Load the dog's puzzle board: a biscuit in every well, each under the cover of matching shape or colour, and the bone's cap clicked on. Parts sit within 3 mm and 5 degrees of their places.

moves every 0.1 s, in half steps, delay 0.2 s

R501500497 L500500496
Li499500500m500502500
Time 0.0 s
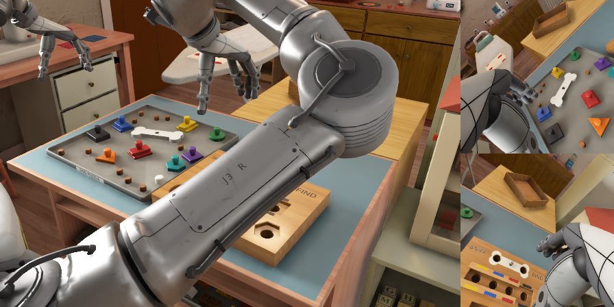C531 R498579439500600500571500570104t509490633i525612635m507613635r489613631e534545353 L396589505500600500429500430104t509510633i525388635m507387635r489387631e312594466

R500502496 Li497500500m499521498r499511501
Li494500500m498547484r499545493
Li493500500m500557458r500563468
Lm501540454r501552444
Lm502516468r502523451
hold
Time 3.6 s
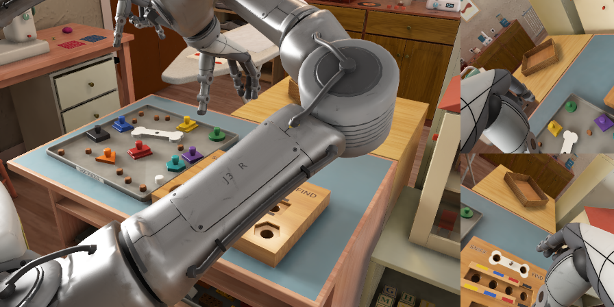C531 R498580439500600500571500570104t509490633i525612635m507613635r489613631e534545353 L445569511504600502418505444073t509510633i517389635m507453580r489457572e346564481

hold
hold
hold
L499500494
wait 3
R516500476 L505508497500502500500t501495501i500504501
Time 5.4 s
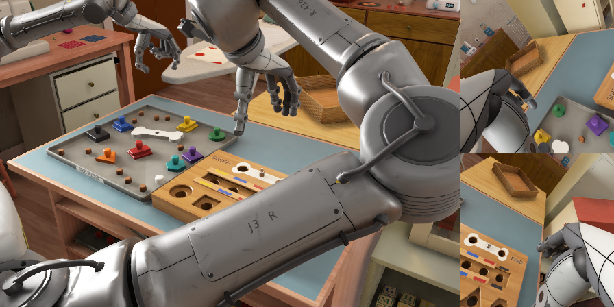C531 R516579417500600500571500570104t509490633i525612635m507613635r489613631e544549329 L456591512504600502410505456034t514483625i517412630m507453580r489457572e349572484

R543502447 L522572498500510500500i501504499e511528507
R541502448 L520572498500510500500t500498500i500503499
R541500448 L519572500502510499500t500498500i500504499
R540502446 L514574501502510499500t499501502i501509498m500500499r500500499
R540500446 L513576499500510500500t500501500i500501500m500501500
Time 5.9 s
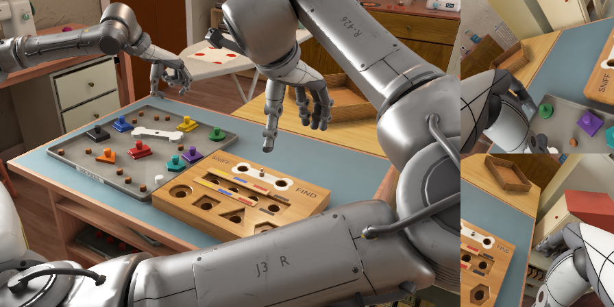C531 R528580403500600500571500570104t509490633i525612635m507613635r489613631e548552311 L463610512505600502406505466021t516475622i517422624m507453580r489457572e352580486

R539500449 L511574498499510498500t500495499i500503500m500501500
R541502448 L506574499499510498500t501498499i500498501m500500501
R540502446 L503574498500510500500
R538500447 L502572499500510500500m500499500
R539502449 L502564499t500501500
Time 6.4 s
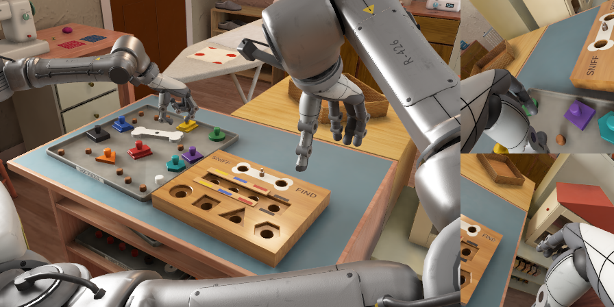C531 R539580389500600500571500570104t509490633i525612635m507613635r489613631e547555293 L466630513505600501403505475016t516472622i518426623m507453580r489457571e353590487

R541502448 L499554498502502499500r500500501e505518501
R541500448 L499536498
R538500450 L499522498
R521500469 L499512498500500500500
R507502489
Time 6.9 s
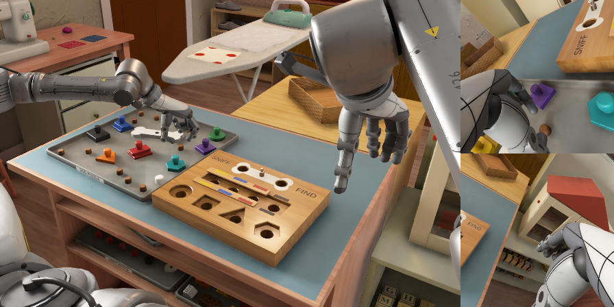C531 R550579375500600500571500570104t509490633i525612635m507613635r489613631e543559277 L466644513505600501402505479018t516473622i518425624m507453580r489457572e353596487

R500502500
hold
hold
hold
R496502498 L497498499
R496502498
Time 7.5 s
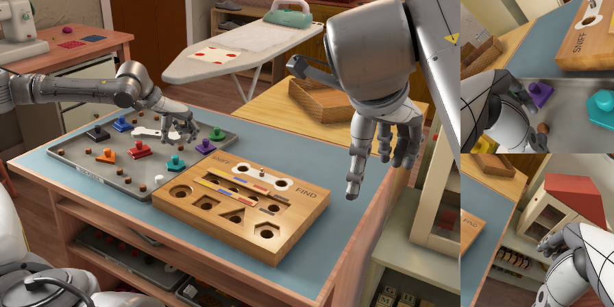C531 R552580373500600500571500570104t509490633i525612635m507613635r489613631e542559273 L466645513505600501402505479018t516473622i518425624m507453580r489457572e353597487

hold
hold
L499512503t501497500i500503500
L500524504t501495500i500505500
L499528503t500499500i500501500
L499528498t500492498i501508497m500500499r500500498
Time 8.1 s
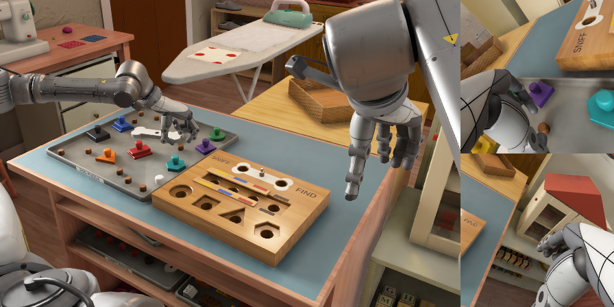C531 R552580373500600500571500570104t509490633i525612635m507613635r489613631e541559273 L466645513505600501402505479017t516473622i518426624m507453580r489457572e353597487

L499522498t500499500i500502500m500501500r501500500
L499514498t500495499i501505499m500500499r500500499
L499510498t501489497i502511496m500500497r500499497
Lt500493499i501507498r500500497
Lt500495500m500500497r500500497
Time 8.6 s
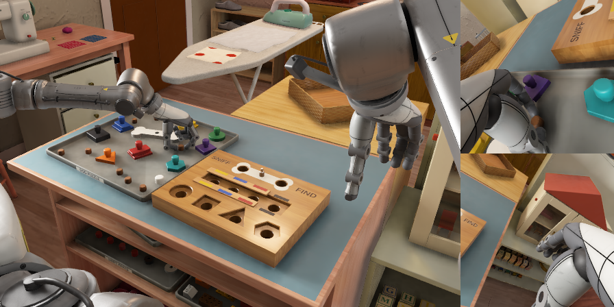C531 R552579372500600500571500570104t509490633i525612635m507613635r489613631e541559273 L466650514505600501402505479008t517466621i518432623m507453580r489457571e353600487

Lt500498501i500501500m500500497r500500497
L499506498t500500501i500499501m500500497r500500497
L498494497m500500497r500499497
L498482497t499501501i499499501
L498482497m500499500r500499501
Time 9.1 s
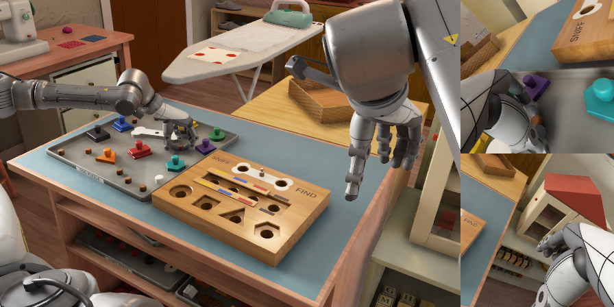C531 R552580372500600500571500570104t509490633i525612635m507613635r489613631e541559273 L466651514505600501402505479004t517464621i519434622m507453574r489456566e353600487

L498490497t500501501i500499501m500500503r500500503
Lm500500504r500501504
Lt500502500i500499500m500500504r500501503
Lm500500503
Lt500502500i500499500m500500502r500500503
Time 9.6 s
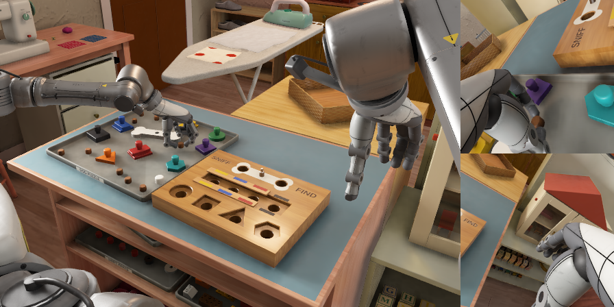C531 R552580373500600500571500570104t509490633i525612635m507613635r489613631e541559273 L466648513505600501402505479007t517466622i518432624m507453575r489456567e353599487

L497502499m500500502
Lm500500502
hold
L500502500
hold
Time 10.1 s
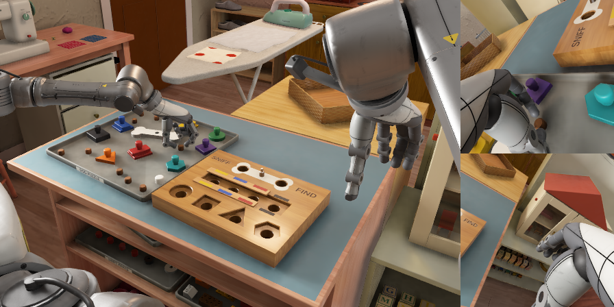C531 R552580373500600500571500570104t509490633i525612635m507613635r489613631e541559273 L466648513505600501402505479010t517468622i518431624m507453580r489456571e353599487

hold
Lt501497500i500504500
Lt501495500i500505500
Li500505500
Lt501495500i501505500
Lt500499500i500501499
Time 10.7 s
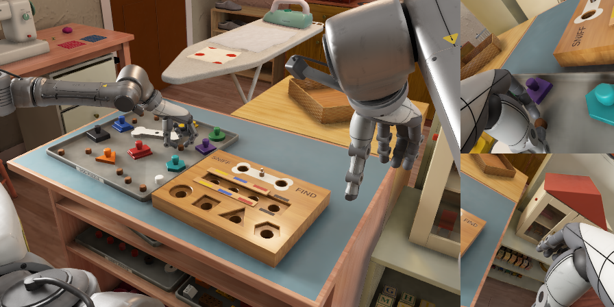C531 R552580373500600500571500570104t509490633i525612635m507613635r489613631e541559273 L466648514505600501402505479004t517464622i518435624m507453580r489456571e353599487

Lt500498499i500503498m500500499r500500499
Li500503498m500500497r500500497
Lt500497499i500504499m500500496
L499498498r500500497
L498494497i500503499m500500497r500499497
L498480497
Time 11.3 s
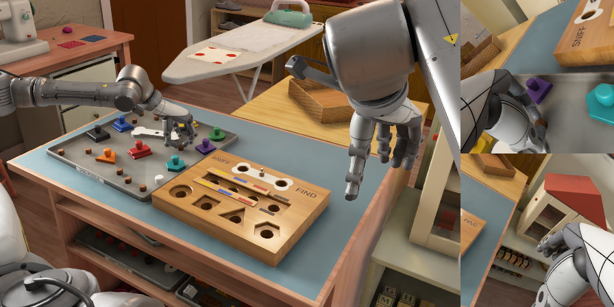C531 R552580373500600500571500570104t509490633i525612635m507613635r489613631e541559273 L466648514505600501402505479002t517463622i519437623m507453577r489456568e353599487

L499460498500504500500
L505442488500510500500
L516432468500520500500
R498502497 L528438442500528500500
L538456422500532500500
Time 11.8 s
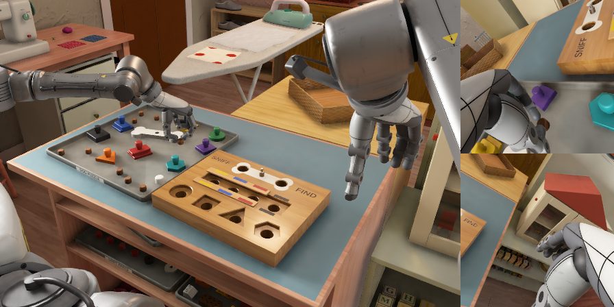C531 R552580373500600500571500570104t509490633i525612635m507613635r489613631e541559273 L467638512505600501401505484002t517463622i519437623m507453574r489455566e354594488

L542476410500532500500e540490509
L545490404500530500500
L545498404498530501500
L547502403497532499500
L546504405499532498500
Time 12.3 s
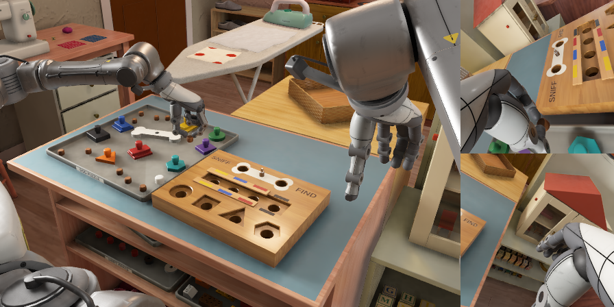C531 R552580372500600500571500570104t509490633i525612635m507613635r489613631e541559273 L477629492505600500401505509002t517463622i519437623m507453574r489455566e362592489

L545508406500530500500
L541516413500530500500
L533524430499530498500
L519530454497526499500
L508530479497518499500
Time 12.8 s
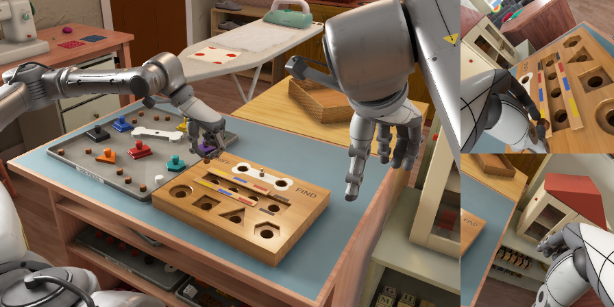C531 R552580372500600500571500570104t509490633i525612635m507613635r489613631e541559273 L490631467504600499407505538002t517463622i519437623m507453574r489455566e379596490

L500522493499510498500
hold
L497502499500500500500
hold
L500500500
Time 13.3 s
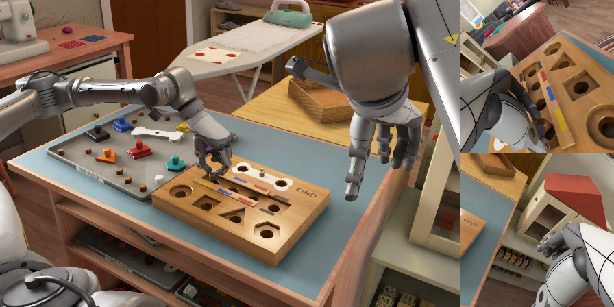C531 R552580372500600500571500570104t509490633i525612635m507613635r489613631e541559273 L493637460505600497414506551002t517463622i519437623m507453574r489455566e384600490

L501508502
L505520504
L505526504
L502524503
L498518501
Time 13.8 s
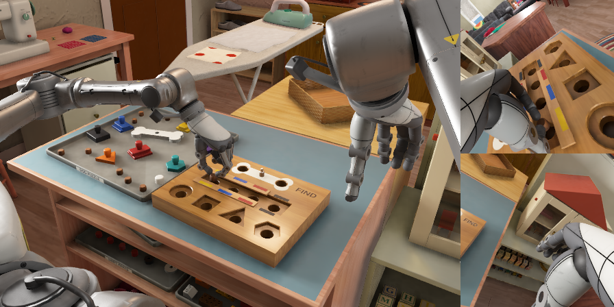C531 R552580372500600500571500570104t509490633i525612635m507613635r489613631e541559273 L493639461504600497414505551002t517463622i519437623m507453574r489455566e385601489

R497500499 L497510499
hold
L499502498
hold
hold
hold
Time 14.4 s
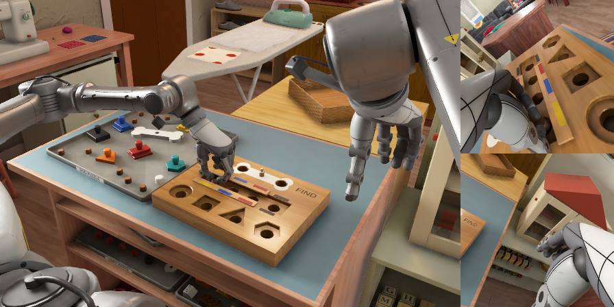C531 R552580372500600500571500570104t509490633i525612635m507613635r489613631e541559273 L494643461504600497414505551002t517463622i519437623m507453574r489455566e385604489

L497500499t500498500i500501500
L497498499t500501500i500501500
L497496499i500499500
L497492499
L497484499t499504500i499495500m500500502r500501502
L497474499t499507500i499492500m500501503r500501504e504476502
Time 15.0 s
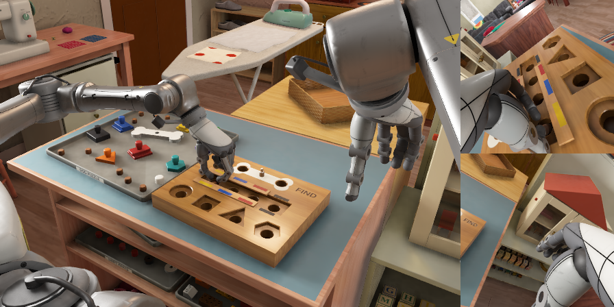C531 R552580372500600500571500570104t509490633i525612635m507613635r489613631e541559273 L494642461504600497414505551003t517464622i519437624m507453574r489455566e385603489

L489460502t499509500i499490500m500501504r500501504
L476450507500498500500m500500502r500500503
L445458514m500499503r500500502
L418472523500496500500
L402486527500496500500
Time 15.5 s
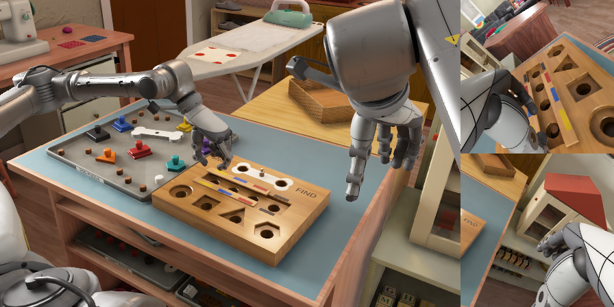C531 R552580372500600500571500570104t509490633i525612635m507613635r489613631e541559273 L490632462505600497414505550017t516473622i518426624m507454578r489456570e383597490

L398494528500496500500
L400500527498496501500
L402502527498496501500
L402504527499496503500
L400504527499496503500e408454466
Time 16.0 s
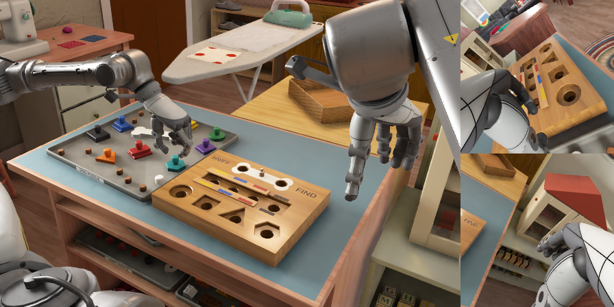C531 R552580372500600500571500570104t509490633i525612635m507613635r489613631e541559273 L465629469506600498412506547018t516474622i518426624m507453580r489456571e357591488

Re500496504 L400506527
L401512528500496500500
L406526525
L415542522499496503500
L446554515499496503500
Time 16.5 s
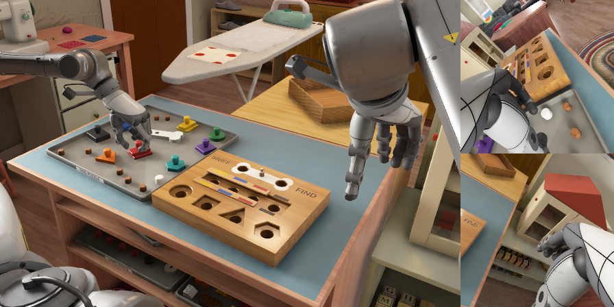C531 R552580372500600500571500570104t509490633i525612635m507613635r489613631e541558273 L436632477506600498410506543018t516474622i518426624m507453580r489456571e327577475

L478558506
L494548501
L499532498
L499516498
hold
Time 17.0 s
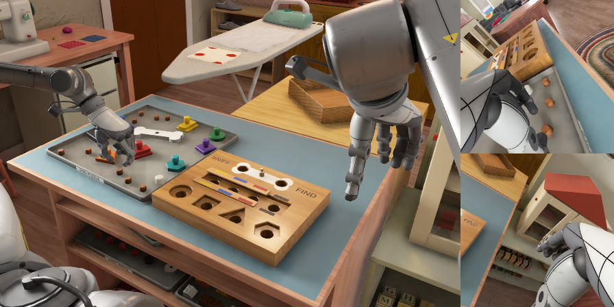C531 R552580373500600500571500570104t509490633i525612635m507613635r489613631e541558273 L429643480505600498409505542018t516474622i518426624m507453580r489456571e323577472

hold
hold
L501510497t500498500i500502500
L501520497t501495500i500505500
L499520498
L498512501t501495500i501505500
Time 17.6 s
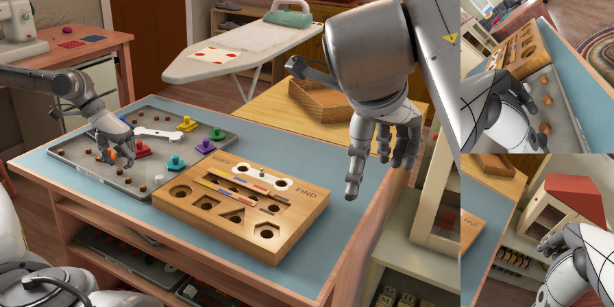C531 R552580373500600500571500570104t509490633i525612635m507613635r489613631e541558273 L429645480505600498409505542018t516473622i518426624m507453580r489456571e323578473

L499506498t501496500i501504500
L499502498i500503499m500500499r500500499
Lt500499500i500501500m499500500r500500501
Lt500499500i500501500r500500501
Lm500500501
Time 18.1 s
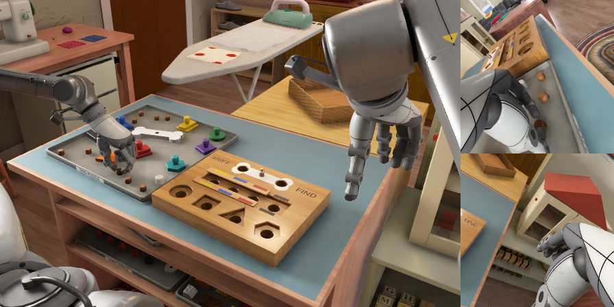C531 R552580373500600500571500570104t509490633i525612635m507613635r489613631e541558273 L430648480505600498409505542007t517466622i518433623m507453579r489456571e323579473

Lt500496500i500504500
Lt500496500i500505500
Lt501496500
Lt500499500i500501500
L499502498t500498499i500503498m500500498r500500498
Lm500500497r500500497
Lt500496499m500500496r500500497
L499500498m500500497r500500497
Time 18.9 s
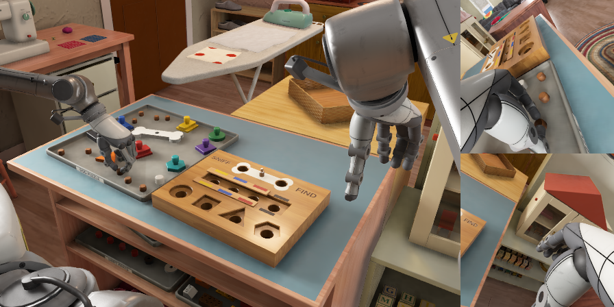C531 R552580373500600500571500570104t509490633i525612635m507613635r489613631e541558273 L430648480505600498409505542002t517463622i519436624m507453579r489456571e323579473

L499496498m500500497r500500497
L499488498r500499497
L499472498
L502454496
L522438490500502500500
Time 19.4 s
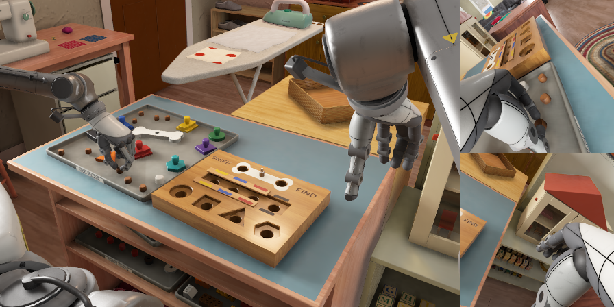C531 R552580373500600500571500570104t509490633i525612635m507613635r489613631e541558273 L429646480505600498409505542002t517463622i519436624m507453574r489456566e323579473

L545434483
L569448475500502500500
L586466468500504500500
L594484463e591540548
L596494462499504498500
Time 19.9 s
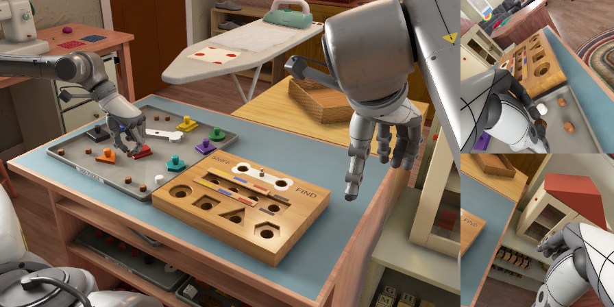C531 R552580372500600500571500570104t509490633i525612635m507613635r489613631e541558273 L441631476504600498410505543002t517463622i519436624m507453574r489455565e329579477

L596498462
L596500462501502497500
L596502462502502499500
L596502462502504499500
L596504462
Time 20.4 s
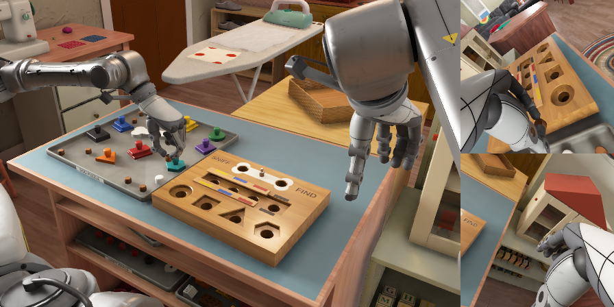C531 R552580373500600500571500570104t509490633i525612635m507613635r489613631e541559273 L467629466504600497411505546002t517463622i519436624m507453574r489455565e354590488

L596504462501502497500
L595508465501504497500
L592514467
L578522470499502498500
L557530475499502498500
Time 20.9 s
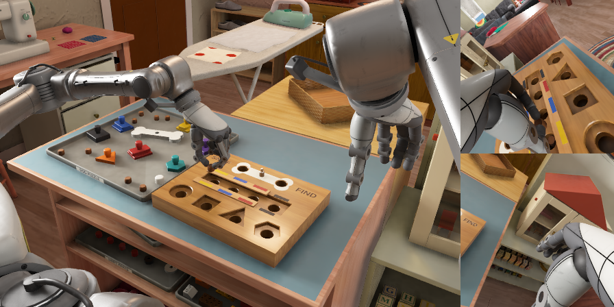C531 R552580372500600500571500570104t509490633i525612635m507613635r489613631e541559273 L494630456504600498413504549002t517463622i519436624m507453574r489455565e384597490

L530532487501502497500e534514491
L510528497e510508497
L498516501
hold
hold
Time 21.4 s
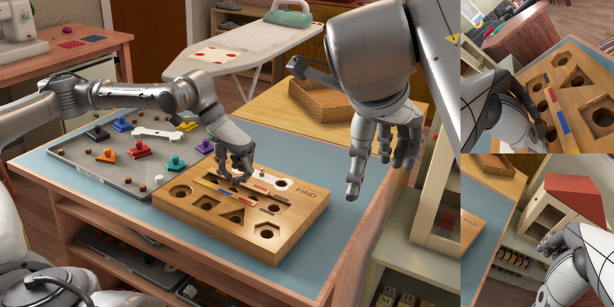C531 R552580372500600500571500570104t509490633i525612635m507613635r489613631e541558272 L505637452504600497414505550002t517463622i519436624m507453574r489455565e398601488

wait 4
L497500502
hold
hold
hold
L497518499
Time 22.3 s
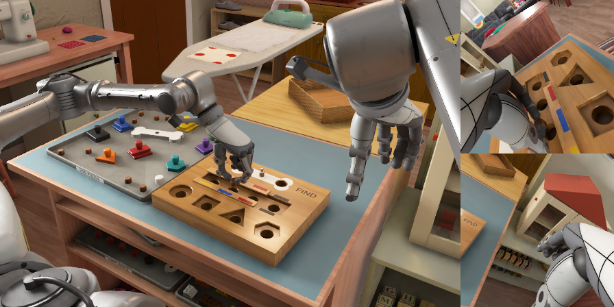C531 R552580372500600500571500570104t509490633i525612635m507613635r489613631e541558272 L505637452504600497414505550002t517463622i519436624m507453574r489455565e397601488

L496532498
L496532500
L496524500
L497514499
L497508499
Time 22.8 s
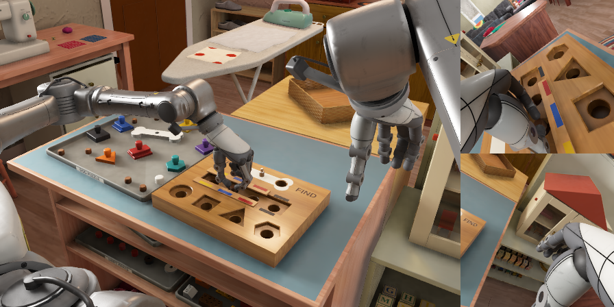C531 R552580372500600500571500570104t509490633i525612635m507613635r489613631e541558272 L504642452504600497414505550002t517463622i519436624m507453574r489455565e396604487

hold
hold
hold
Lt500498500i500502500
L497500499t500501500i500501500
L497496499i500499500
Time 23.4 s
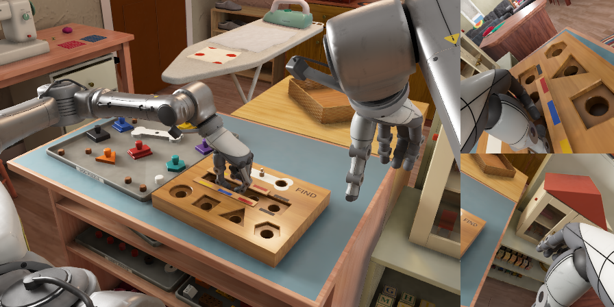C531 R552580372500600500571500570104t509490633i525612635m507613635r489613631e541558272 L504643452504600497414505550002t517463622i519436624m507453574r489455565e396605487

L498492501
L498482501t499504500i499495500m500500502r500501503
L497472499t499507500i499493500r500501504
L491456501500502500500t499509500i499491500m500499504r500501504
L479446503m500500504r500500503
